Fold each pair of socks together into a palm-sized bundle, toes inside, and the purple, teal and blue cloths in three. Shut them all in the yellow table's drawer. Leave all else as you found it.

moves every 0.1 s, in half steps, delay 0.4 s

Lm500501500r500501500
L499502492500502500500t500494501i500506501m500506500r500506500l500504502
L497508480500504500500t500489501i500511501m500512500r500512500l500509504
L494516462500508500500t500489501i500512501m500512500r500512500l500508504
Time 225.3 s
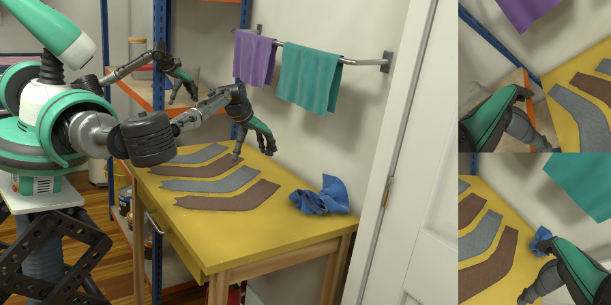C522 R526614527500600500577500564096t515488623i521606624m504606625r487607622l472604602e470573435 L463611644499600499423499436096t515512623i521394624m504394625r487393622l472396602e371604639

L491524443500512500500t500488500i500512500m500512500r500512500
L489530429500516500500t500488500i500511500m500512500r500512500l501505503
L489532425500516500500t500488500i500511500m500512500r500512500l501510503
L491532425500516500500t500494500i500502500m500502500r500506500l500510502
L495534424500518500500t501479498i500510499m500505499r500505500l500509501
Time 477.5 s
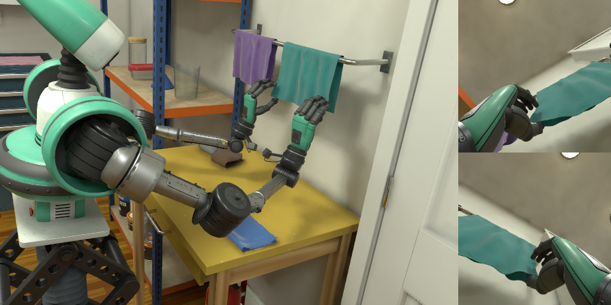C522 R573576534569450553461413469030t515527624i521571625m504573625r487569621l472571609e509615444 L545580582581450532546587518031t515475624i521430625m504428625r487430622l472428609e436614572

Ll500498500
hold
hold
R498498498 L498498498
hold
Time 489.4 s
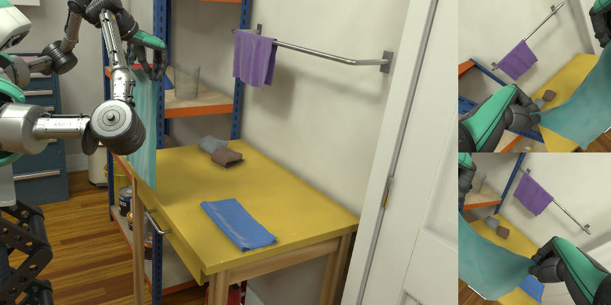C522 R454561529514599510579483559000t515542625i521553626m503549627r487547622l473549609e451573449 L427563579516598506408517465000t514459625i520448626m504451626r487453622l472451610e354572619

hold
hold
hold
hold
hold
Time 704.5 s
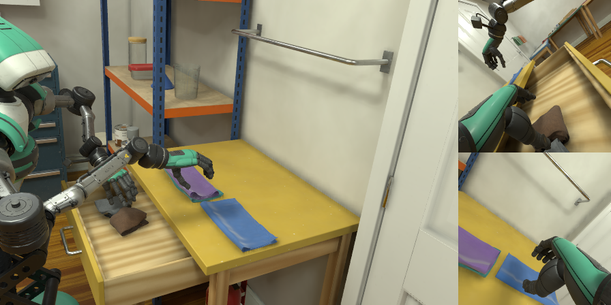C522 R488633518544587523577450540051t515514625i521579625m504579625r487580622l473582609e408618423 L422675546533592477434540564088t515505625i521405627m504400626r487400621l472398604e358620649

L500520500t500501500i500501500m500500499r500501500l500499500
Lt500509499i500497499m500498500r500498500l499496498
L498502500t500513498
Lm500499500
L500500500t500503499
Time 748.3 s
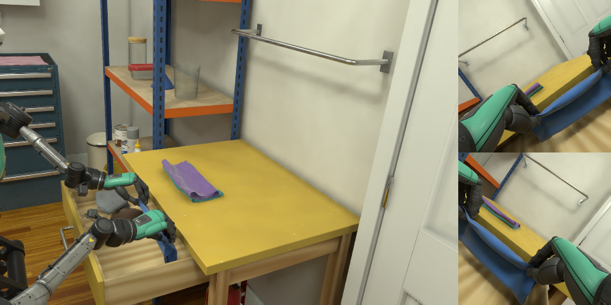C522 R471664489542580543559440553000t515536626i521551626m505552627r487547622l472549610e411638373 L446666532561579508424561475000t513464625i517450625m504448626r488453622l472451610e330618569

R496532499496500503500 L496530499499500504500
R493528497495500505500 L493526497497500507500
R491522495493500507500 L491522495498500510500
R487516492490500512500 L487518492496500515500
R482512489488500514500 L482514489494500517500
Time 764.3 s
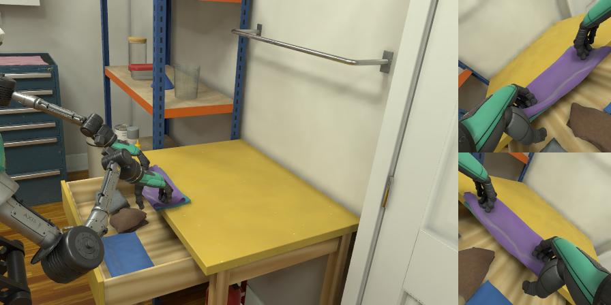C522 R454660528506599515574486566055t515512624i521582625m504582625r487583622l473585609e433634420 L429661572516599498406515470055t515488624i521418626m503418625r488418621l472416609e317594577

R500508500522500474500m500501500 L500508500509500468500m500499500
R500512500522500474500e480516473 L500510502509500466500
R502512500522500474500e478516477 L502512502511500466500
R502512502523500476500e475516482 L504512501511500468500
R502514502523500476500e474518486 L504512501509500468500e498538486
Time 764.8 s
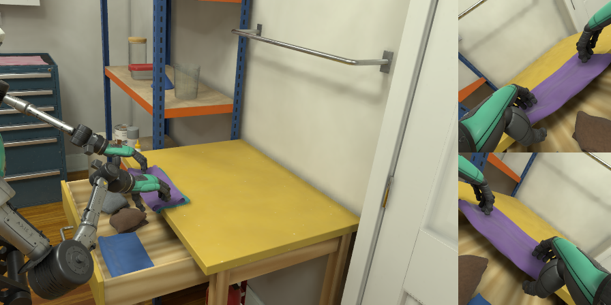C522 R454660528524592531569462561055t515512624i521582625m504581625r487582622l473585609e429638413 L429662572538592505412538471054t515488624i521418626m504419625r488418621l472416609e311596575

R502512502521500477500 L504510501510500470500
R504512501517502479500 L504510501510500472500
R504510501515502481500 L506508499507500477500
R502508502510500488500 L504506499504502483500
R500504502505498495500
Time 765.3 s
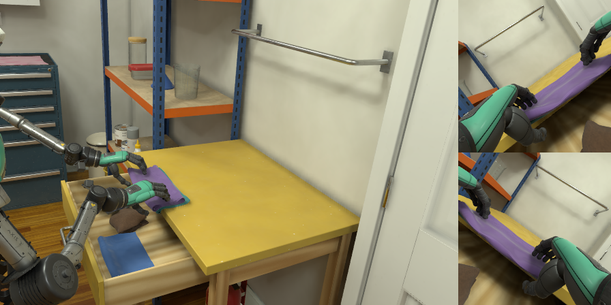C522 R456662529543576548557436551055t515512624i521582625m504582625r487582622l473585609e423642407 L430664573563577513427564476055t515488624i521418626m504418625r488418621l472416609e308605572

L500502500502500498500
hold
hold
R505498503 L506496501
R509496509t500502500i500499500m500498500r500499500l500498500 L512492502t500499500r500502500l500502500
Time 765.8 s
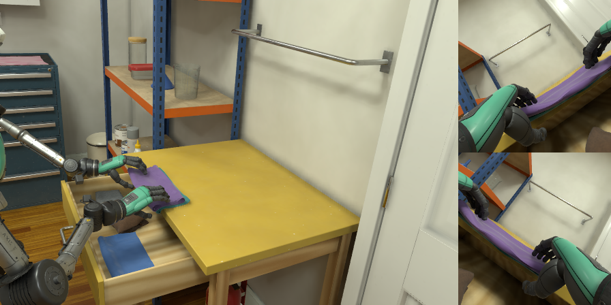C522 R457664530552564556548424543055t515512624i521582625m504582625r487582622l473585609e419644407 L432666573575564516439577480055t515488624i521418626m504418625r488418621l472416609e309611569

R511494508t500505500i500497500m500499500 L515492504t500495500i500503500m500502500
R511494506t500502500i500498500m500498500r500498500 L511494504t500498500i500502500l500502500
R507494503t500503500i500498500r500497500l500497500 L507494503t500497500m500501500r500503500l500502500
R504492501t500509499i500495500m500497500r500494500l500495500 L504492501t500491499i500505499m500503499r500505500l500505500
R502492500t500504500m500496500r500496500l499496500 L502492500t500496500i500505500m500505500
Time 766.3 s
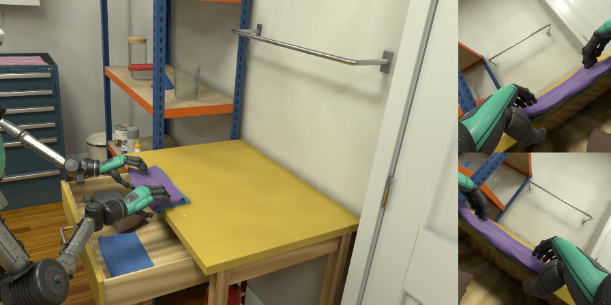C522 R457664531552564556548423543055t515512624i521582625m504582625r487582622l473584609e420644408 L433665574575564517439577480055t515488624i521418626m504418625r488418622l472416609e309612569

R500492500t500504500i500495500m500495500r500495500l499496500 L498492500t500496500i500505500r500505500l500505500
R498492498t500501500i500496500m500495500r500496500l500496500 L496492501i500504500m500504500r500504500l500503500
R498492498t500503500i500495500m500495500r500495500l500496500 L496492501t500497500i500505500m500505500r500505500l500505500
R497494496t500504500m500495500r500496500l500496500 L498494498i500505500m500505500
R498494498t500502500i500499500m499500500r500495500l500495500 L498494498t500497500i500503500m500505500
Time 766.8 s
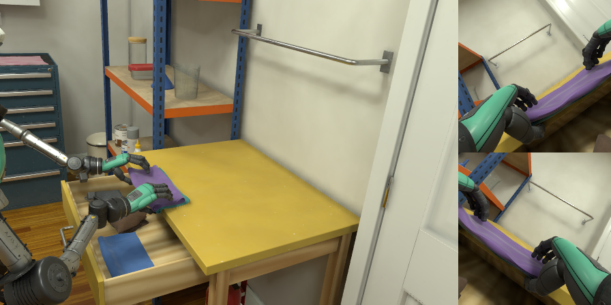C522 R459662532552564556548424543042t515520624i521576625m504578625r487577622l473579609e421644408 L435664574575564517439577480042t515480624i521423625m504422625r488423622l472422609e310612569

Rt500509498i500495499m500498499r500495500l500494500 Lt500495500i500502500m500501500r500504500l500504500
R500498500t500501500i500498500m500499500r500498500l500498500 Lt499500500m500501500r500501500l500501500
Rt500508499i500495499m500497500r500497500l500497500 Lt500496500i500503500m500502500r500504500l500504500
Rt500497501i500502501m500499501r500503500l500503500 Lt500501500i500499500m500501500r500498500l500498500
Ri500502500 Li500499500
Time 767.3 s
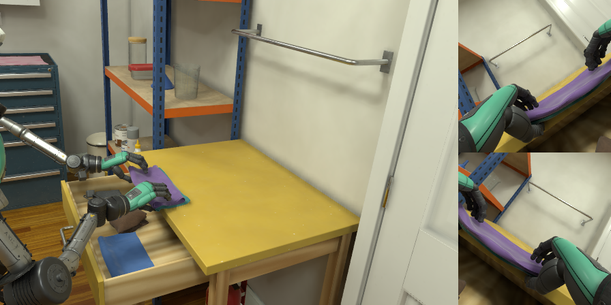C522 R459661531552564556548424543033t515523624i521570625m504571625r487570622l472573609e421644408 L434662574575564517439577480033t515478624i521430625m504429625r488429622l472427609e309611570

hold
Ll500499500
hold
Rt500502500m500499500r500495500l500495500 Lt500499500i500501500r500505500l500505500
R498498498t500508498i500497499m500498499r500494500l500494500 L498496500t500493499i500504499m500502499r500506500l500506500
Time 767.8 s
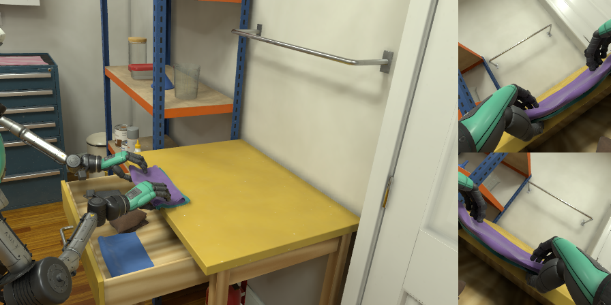C522 R459661531552564556548423543029t515526624i521569625m504570625r487569622l473571609e421644408 L434662574575564517439577480030t515475624i521431625m504431625r488430622l472428609e309610570

R497496496t500502500i500499500m500497500r500498500l500498500 Lt500498500i500502500m500502500r500502500l500502500
R497494496t500503500i500497500m500495500r500498500l500498500 L496494499t500496500i500504500m500505500r500502500l500502500
R500494498t500501501i500498501r500496500l500496500 L496494499t500498501r500504500l500504500
R500494498t500503500i500497500m500495500 Lt500497500i500504500m500505500
R497496496t500504500i500496500m500495500r500494500l500494500 L496498501t500496500i500504500m500505500r500505500l500505500
R495500497t500504500i500495500m500495500r500494500l500494500 L494500499t500495500i500504500m500505500r500505500l500505500
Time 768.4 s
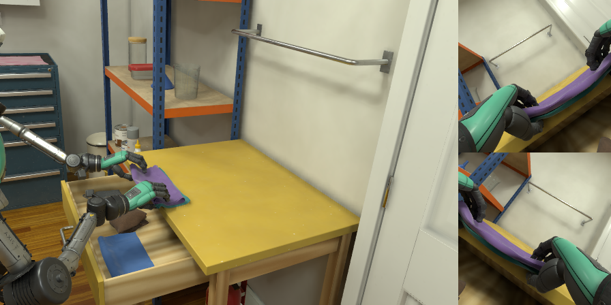C522 R458660531552564556548423543024t515529623i521568625m504568625r487566622l473568609e421644408 L434662574575564517439577480025t515472624i521433625m504432625r488434622l472432609e309610570

R495500497t499504500m500495500r500494500l500494500 Li500504500m500505500r500505500l500505500
R498496498t499504500i500496500m500494500r500494500l500494500 L498496498t499496500i500505500m500505500r500505500l500506500
Rt499505500i500495500m500494500r500494500l500494500 L500494500t499495500i500505500m500505500r500505500l500506500
Rt500506500i500494500m500494500r500494500l500494500 Lt499495500i500505500m500505500r500505500l501506500
R500498500t500508499i500494500m500493499r500494499l500494500 Lt500495500i500505500m500505500r500506500l501506500
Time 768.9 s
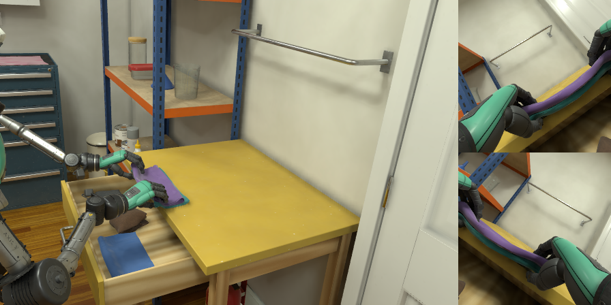C522 R458660530552564556548424543016t516531625i521563625m504561626r487559622l473560609e421644407 L433661574575564517439577480014t516468624i521438625m504440625r488440622l472439609e308609570

Rt500504499i500493500m500492499r500494499l500495500 Lt500494500i500505500m500505500r500506500l500506500
Ri500493499m500493499 Lt500493499i500506499m500506499r500506500
Ri500491499m500493499 Lt500496499i500507499m500507499r500505499
Ri500491498 Li500508498
Lt500489497i500505498m500504498
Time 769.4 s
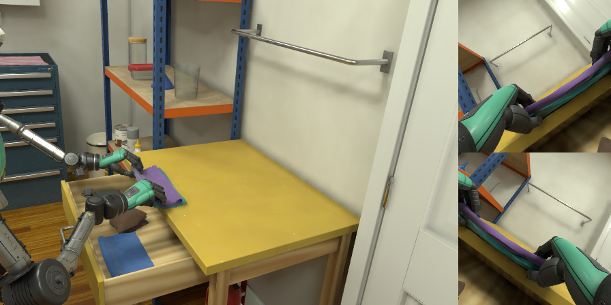C522 R458659530552564556548423543008t515533626i521558626m504555626r487551622l472552610e421644407 L433660574575564517439577480004t515464625i521444626m504445626r487447622l473447609e308608570

Rt500514497i499494498m501496498 Lt501480494i499508497m500505497
Rt501523493i498491496m501493496 Lt502471490i499511495m500507496
Rt502531489i498487494m501491495 Lt502469488i498515494m501509495
Rt501530489i499487494
Li498515494m501509495
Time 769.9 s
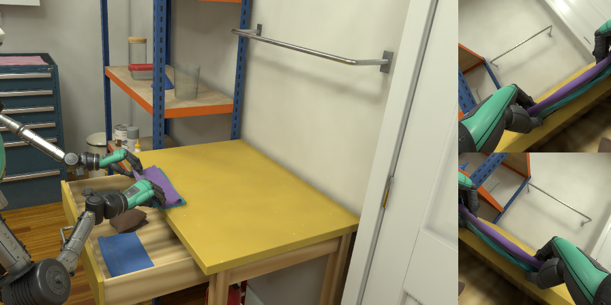C522 R458659530552564556548423543007t516528626i522552626m503550627r487548622l473549610e421644407 L433660574575564517439577480003t515466626i522447626m504448627r487451622l472451609e308608570

hold
Rt500528489 Lt503471488
hold
Rm502490495
hold
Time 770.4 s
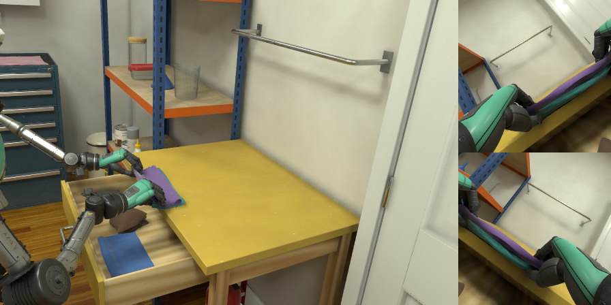C522 R458659530552564556548423543002t518534625i522552626m503550626r487548622l473549610e421644407 L433660574575564517439577480001t515463626i520446626m504447627r487451622l472451609e308608570

hold
R500502500500500500500
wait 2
R500496498498500502500 L500494500500500502500
R498488498 L500486498499500504500
R497478496495500505500 L497476496497500507500
R499468492493500507500 L497468492497500509500
R502462486491500509500e523484490 L500464486498500512500
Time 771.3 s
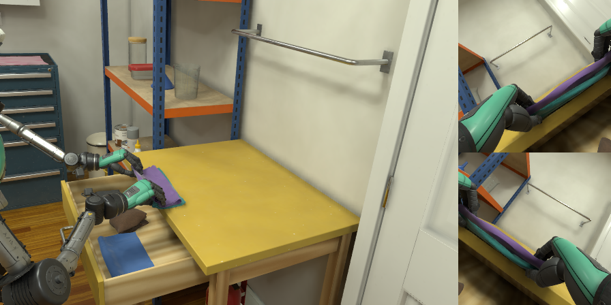C522 R458659530552564556548423542002t518534625i523552626m505550627r487548622l473549610e421644407 L432660574575564517439577480001t515463626i520446626m503447627r487451622l472451609e308608570

R503464479492500511500e526482486 L501464480496500515500
R502468475492500511500 L502468473496500513500
R504472473491500509500 L504472471496500513500
R506474471491500509500 L506476471496500513500
R507478469491500509500 L507478469496500511500
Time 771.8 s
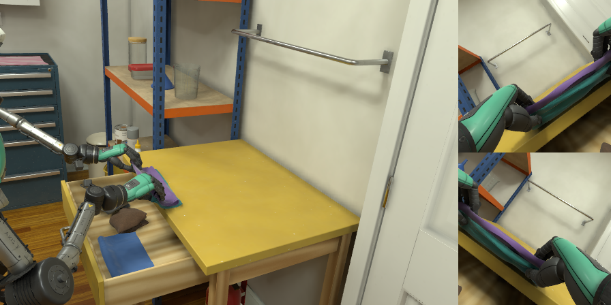C522 R457653528549569553552428546002t518535625i523552626m505550627r487548622l473549610e423642405 L432654572571569515434572479001t515463626i520446626m503447627r487452622l472451609e306603572

R509480466493500507500 L509480466496500511500
R509482464493500507500 L509484464498500510500
R511488464493500507500 L508488462497500509500
R511490464495500507500 L508492462497500509500
R508496462495500505500e511478466 L509496464497500507500
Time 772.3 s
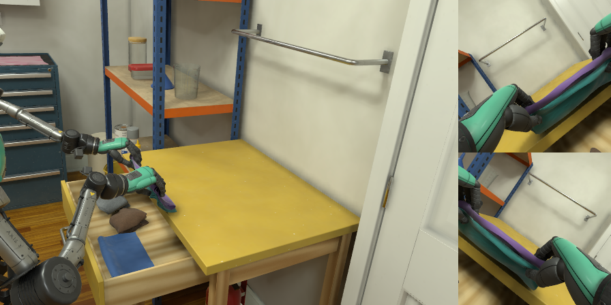C522 R458646521542577547558437551002t518535625i523552626m505550627r487548622l473549610e428638400 L433648565563577513427564476001t515463626i520446626m503447627r487452622l472451609e307599573

R508498462497500505500 L508498462499500506500
R510500462497500505500 L510500462499500504500
R510502462497500505500 L510502462499500504500
R508502462496500503500 L508500462499500504500
R508502462496500503500 L508500462
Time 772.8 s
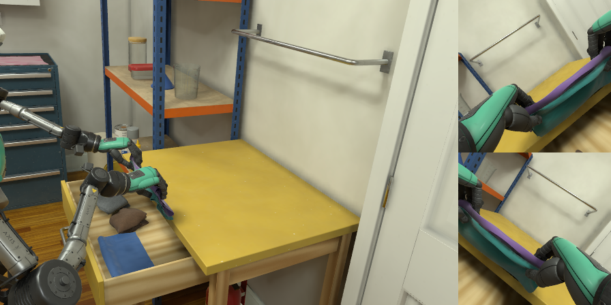C522 R460644511538582543561443555002t518534625i523552626m505550627r487548622l473549610e432633392 L435645555556582510422557475001t515463626i520446626m503447627r487452622l472451609e311601574

R508502462 L508502462499500504500
R508504462499500504500 L509504464
R509506464497500505500 L507506465499500504500e526518496
R507510467497500505500 L505510465499500504500e526518496
R505516467497500505500 L505516467499500504500e525520494
